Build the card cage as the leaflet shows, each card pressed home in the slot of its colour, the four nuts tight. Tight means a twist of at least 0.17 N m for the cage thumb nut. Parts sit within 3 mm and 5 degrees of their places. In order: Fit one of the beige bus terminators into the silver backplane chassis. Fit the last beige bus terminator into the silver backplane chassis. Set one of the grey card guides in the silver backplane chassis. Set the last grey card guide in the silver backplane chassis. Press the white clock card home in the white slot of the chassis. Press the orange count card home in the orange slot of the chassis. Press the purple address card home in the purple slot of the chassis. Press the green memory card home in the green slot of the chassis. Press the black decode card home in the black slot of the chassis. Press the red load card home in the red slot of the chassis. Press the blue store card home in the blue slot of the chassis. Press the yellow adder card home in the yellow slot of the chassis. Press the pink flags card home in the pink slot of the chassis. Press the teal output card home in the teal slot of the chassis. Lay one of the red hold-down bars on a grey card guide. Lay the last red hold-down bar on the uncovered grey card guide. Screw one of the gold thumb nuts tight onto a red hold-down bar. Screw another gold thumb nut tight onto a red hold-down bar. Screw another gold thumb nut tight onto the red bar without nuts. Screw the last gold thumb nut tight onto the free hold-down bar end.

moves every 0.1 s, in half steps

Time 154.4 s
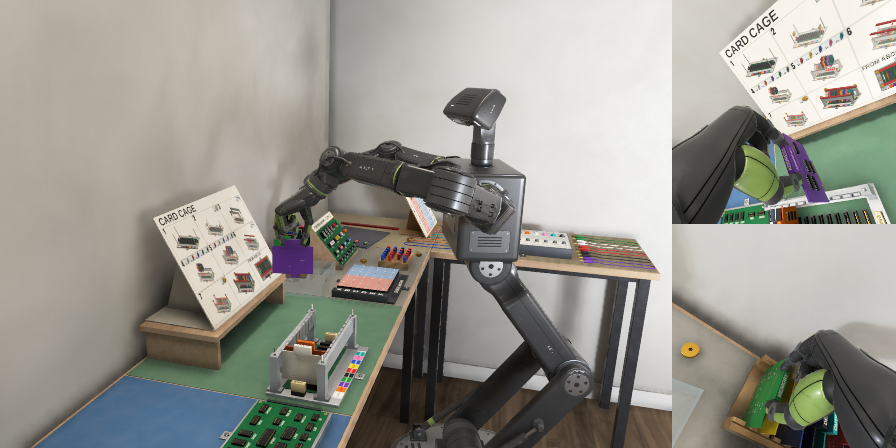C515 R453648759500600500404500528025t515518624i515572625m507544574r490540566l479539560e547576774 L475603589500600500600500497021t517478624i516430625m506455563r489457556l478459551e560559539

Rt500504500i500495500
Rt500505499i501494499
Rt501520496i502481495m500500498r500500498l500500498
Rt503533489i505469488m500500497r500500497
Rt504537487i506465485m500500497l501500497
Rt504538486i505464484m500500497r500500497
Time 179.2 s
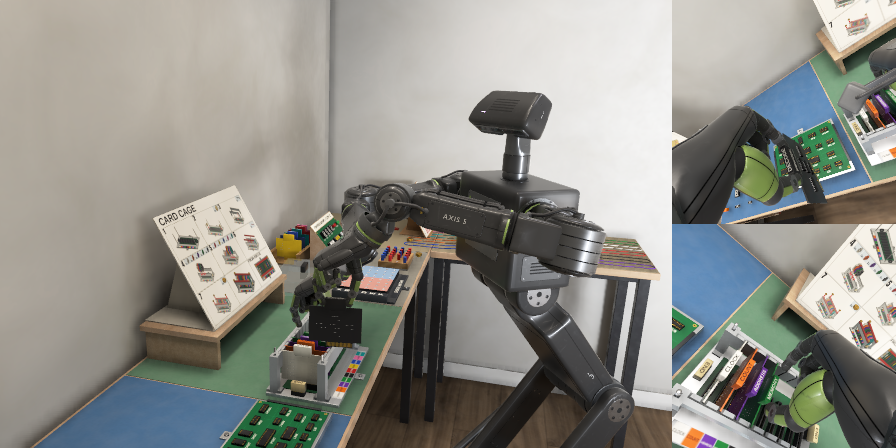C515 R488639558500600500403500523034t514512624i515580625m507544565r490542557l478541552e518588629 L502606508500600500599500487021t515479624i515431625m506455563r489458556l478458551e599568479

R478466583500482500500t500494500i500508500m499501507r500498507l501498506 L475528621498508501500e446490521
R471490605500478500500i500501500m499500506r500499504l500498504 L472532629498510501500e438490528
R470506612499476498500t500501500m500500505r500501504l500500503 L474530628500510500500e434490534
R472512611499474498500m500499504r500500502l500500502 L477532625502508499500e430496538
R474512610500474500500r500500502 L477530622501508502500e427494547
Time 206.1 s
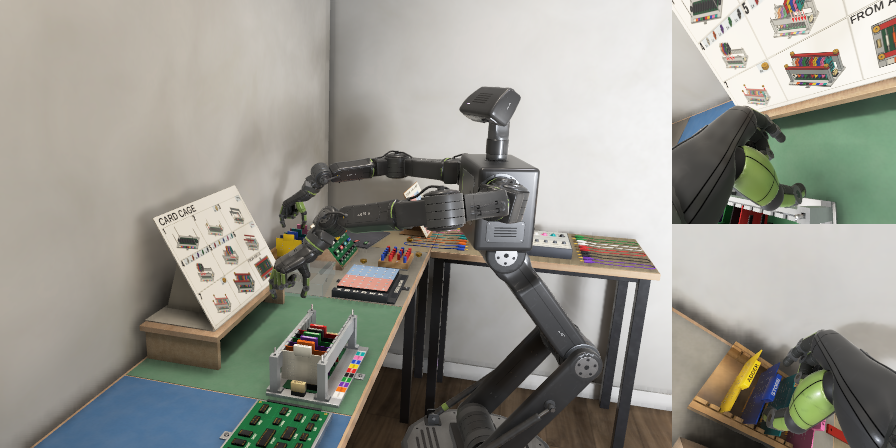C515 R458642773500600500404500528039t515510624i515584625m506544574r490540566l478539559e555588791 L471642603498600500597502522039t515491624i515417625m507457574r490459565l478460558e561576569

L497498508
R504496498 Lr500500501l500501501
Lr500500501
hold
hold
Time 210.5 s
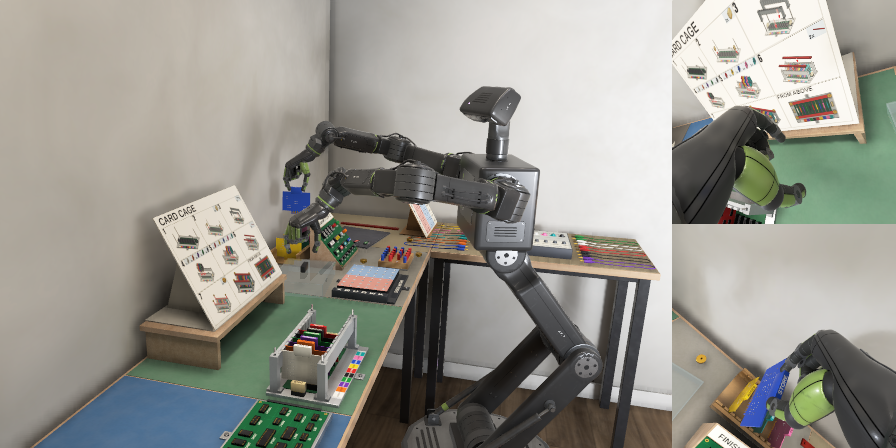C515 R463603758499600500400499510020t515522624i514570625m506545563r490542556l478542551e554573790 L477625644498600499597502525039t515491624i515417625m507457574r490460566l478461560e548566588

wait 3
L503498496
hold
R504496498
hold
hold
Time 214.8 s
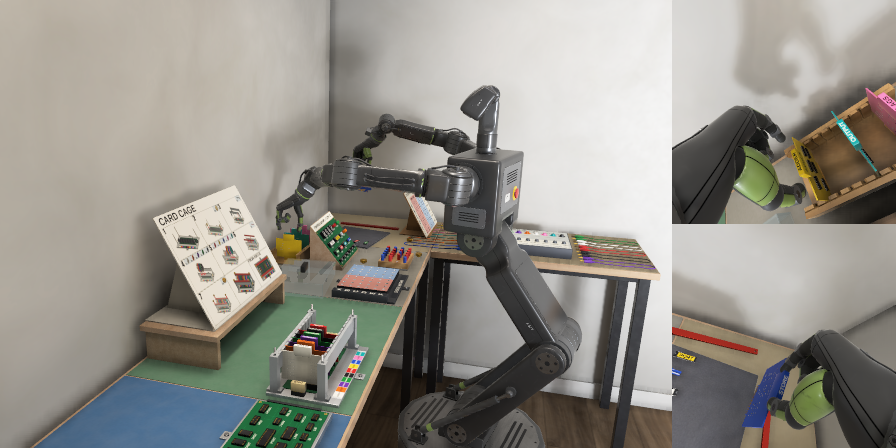C515 R523603863499600500419499559020t514522624i514570625m506545563r490543556l478542551e618573843 L456643763500600500596500472039t515491624i515417625m507457574r490460566l478461560e509578685

L500510500
L501520502i500505500
L503528501500498500500t500496500i500505500
L502528499t500496500i500505500
L501518497i500505500
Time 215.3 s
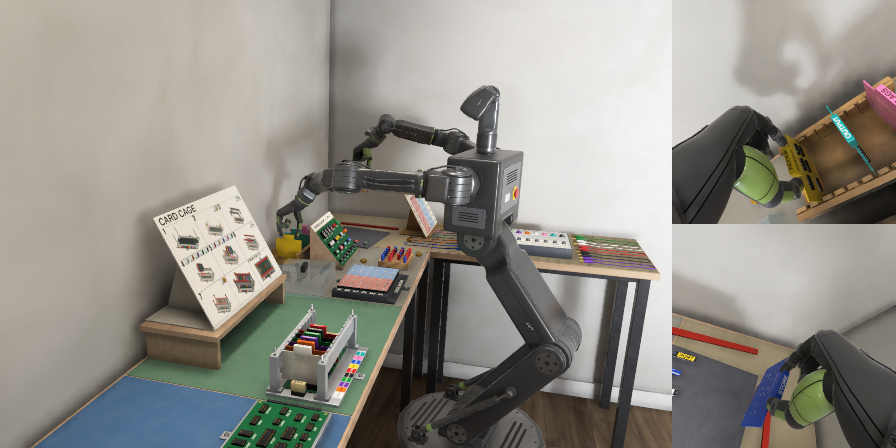C515 R523603863499600500419499559020t515522624i514570625m506545563r490543556l478542551e618573843 L456649764500600500596500473028t515483624i515425625m507457574r490460566l478461560e509582687

Lt500496500i500505500
L501498497i500505500
Lt500497500i500505500
Lt500496500i500506499
Lt501481496i502519495m500500498r500500498l501500498
Lt503467490i505531488m500500497r500500497
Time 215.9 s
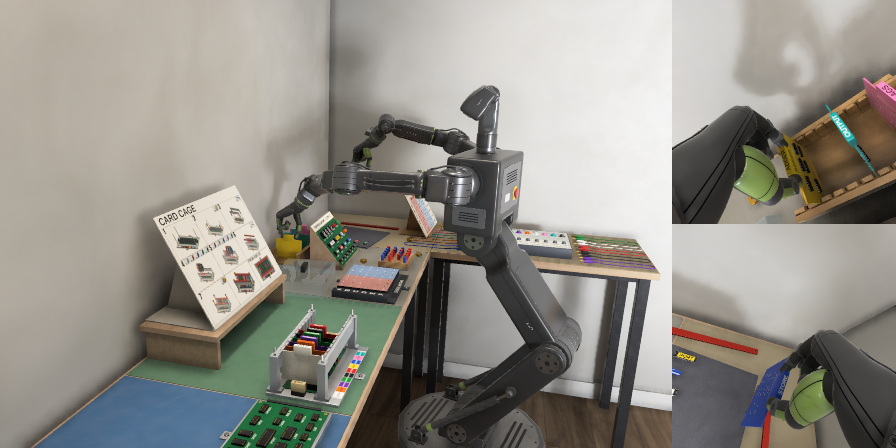C515 R523603863499600500419499559020t515522624i514570625m506545563r490543556l478542551e618573843 L456650764500600500596500473021t515480624i515430625m507457573r490460565l479461559e509582687

Lt504463487i506535485m500500497l501500497
Lt503463487i504536485m500500497r500500497l501500497
Lm500500497r500500497
Lm500500497l501500498
Lm500500497r500500497l500500498
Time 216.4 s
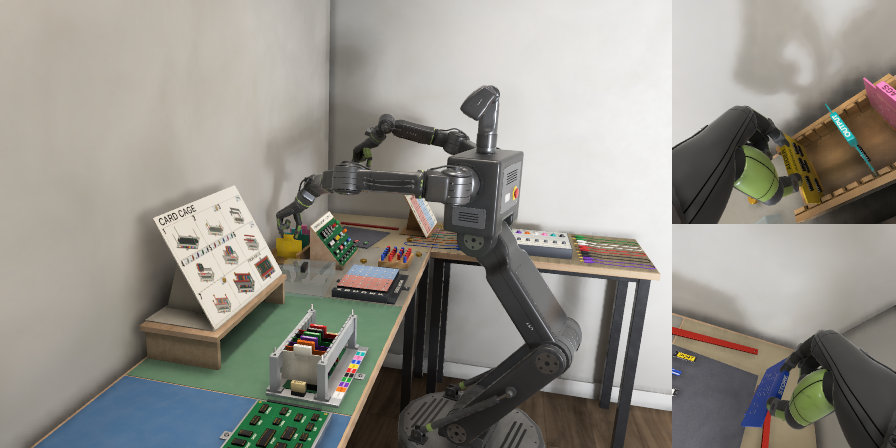C515 R523603863499600500419499559020t515522624i514570625m506545563r490543556l478542551e618573843 L456650764500600500596500473020t516479624i517430625m507457568r490460561l480461555e509582687

R502498495 L502492499
R499498480500504500500 L502460499t504463486m500500497r500499497l500500498
R499498462500506500500 L504420498e502458495
R496496444500508500500 L507388496500504500500m500500497r500499498l500499498
R495496433500512500500 L513374495
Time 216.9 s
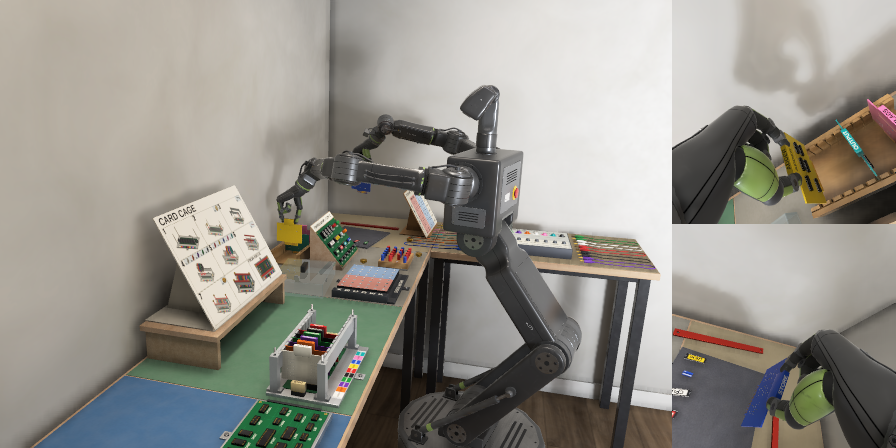C515 R522603854500600500423500563020t515522624i514570625m506545563r490543556l478542551e617572843 L457632764500600500596500471020t515478624i518430625m507456564r490459558l479460552e509574685

R493496425500514500500 L518368495500506500500
R494496422500514500500 L528374497500510500500i503536484m500499499r499499499l500499499e511442487
R494498422500514500500 L561400496500522500500e509448470
R492498423500514500500 L597432497500536500500e506464454
R494496422500512500500 L617468496500544500500t505464487r500499499l500499500e503482449
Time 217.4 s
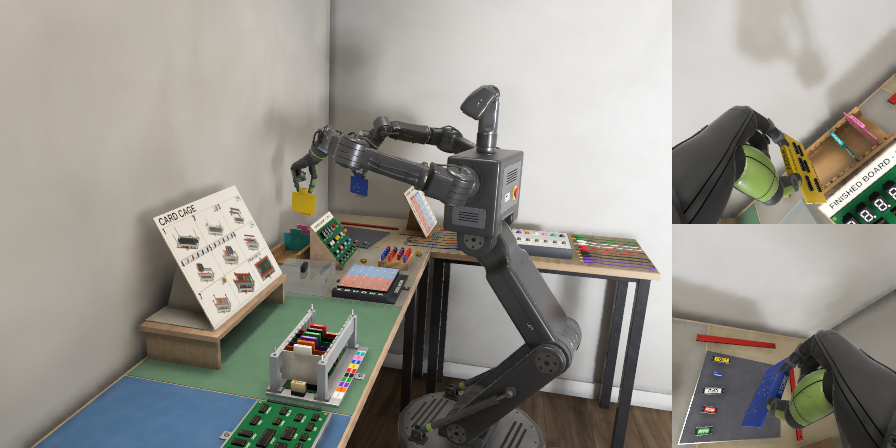C515 R520603833499600500432499573020t515522624i514570625m506545563r490543556l478542551e610569840 L473606763499600500588501452020t515478624i517430625m507456563r490458556l478459551e511560676

R494496422500512500500 L626498496500548500500e502496452
R493498429499512498500 L626526496499548498500
R493498438499512498500 L618542498499544498500
R495498451500508500500 L598544499499536498500
R499498462500506500500 L576536499499528498500
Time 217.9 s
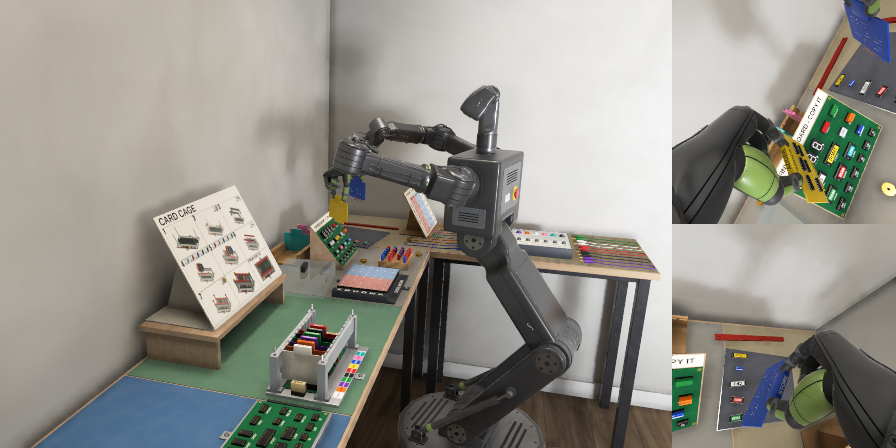C515 R518603817500600500439499579020t515522624i514570625m506545563r490543556l478542551e601567834 L503614762499600500563500422021t517478624i516430625m507456563r490457556l478458551e511562666

R502498481 L543520500500516500500
R502496495
Rt503537486
L502498499501500497500
hold
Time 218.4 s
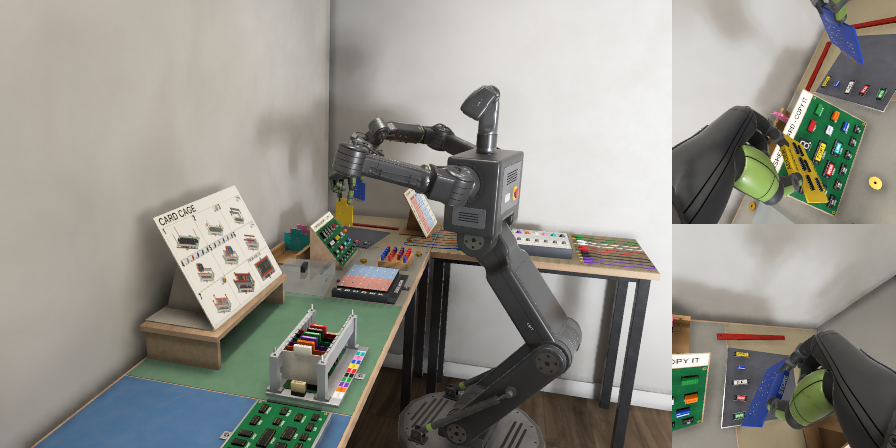C515 R518603815500600500440500580020t514522624i514570625m506545563r490543556l478542551e599567833 L506615762500600500559500419021t517478624i516430625m507456563r490457556l478458551e511564666

hold
hold
B500505505
B499513515
B497522527
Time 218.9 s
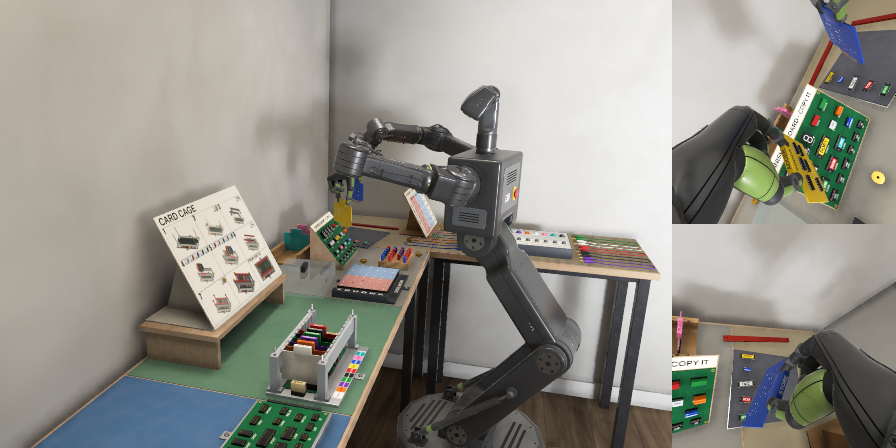C515 R514603810500600499438500578020t514522624i514570625m506545563r490543556l478542551e596567830 L504615757500600500562500421021t517478624i516430625m507456563r490457556l478458551e510564661

B496531537
B495539546
L501498493 B494546554
B492552562
B491556567
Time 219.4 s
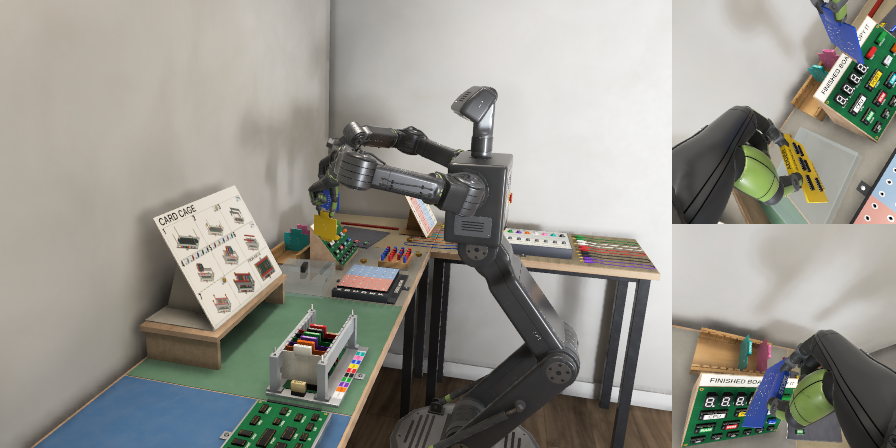C515 R488603762500600500423500564020t514522624i514570625m506545563r490543556l478542551e568566802 L490616708500600500576500435021t517478624i516430625m507456563r490457556l478458551e515564620

B491559571
B490561574
B490562576
B490562575
R504498500501500502500 B490561573
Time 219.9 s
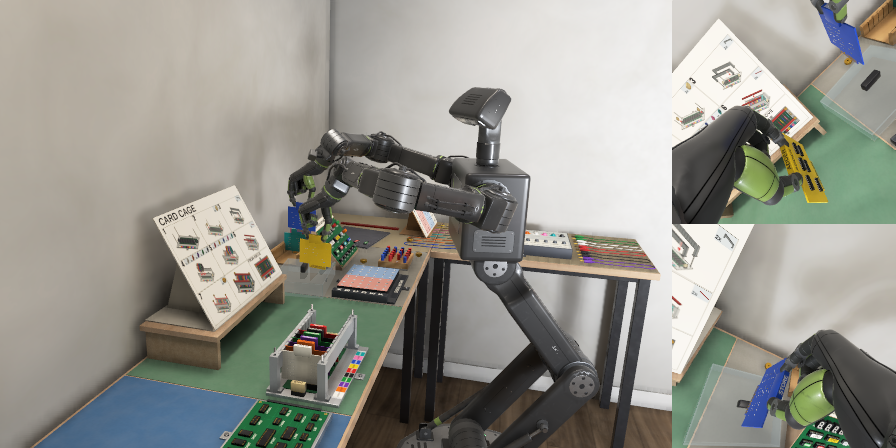C515 R471603690500600500408500540020t514522624i514570625m506545563r490543556l478542551e536566751 L487616638500600500591500459021t517478624i516430625m507456563r490457556l478458551e536564562

B491558569
L504498503498500501500 B492553564
B493547557
B494541549
B496533540
